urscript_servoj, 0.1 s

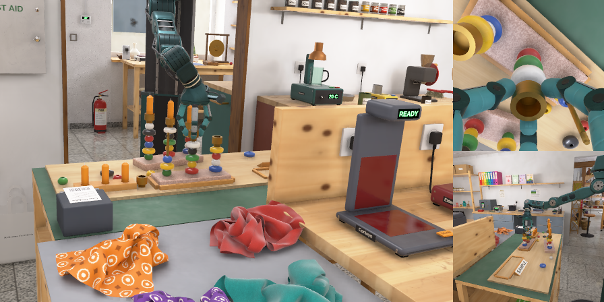R joints -17 63 31 38 -107 75, 592 228 176, 0 0 -100, 64 -77 0, 31, tips 0 -24 153, 20 12 153, -21 12 153. Torso joints 775. Base. Camera 2102 446 525, -96 -7 -26, -9 99 6
servoj([-0.3014, 1.0999, 0.5344, 0.6698, -1.8703, 1.3004])
rq_move(202)
set_thumb([0.000, -0.024, 0.153])
set_index([0.020, 0.012, 0.153])
set_middle([-0.021, 0.012, 0.153])
set_torso([0.775])
set_base([0.000, 0.000, 0.0000])

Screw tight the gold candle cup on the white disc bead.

servoj([-0.2943, 1.0153, 0.7207, 0.7069, -1.8484, 1.4943])
rq_move(229)
set_thumb([0.000, -0.018, 0.150])
set_index([0.013, 0.008, 0.149])
set_middle([-0.013, 0.007, 0.149])
set_base([0.000, 0.000, 0.0004])
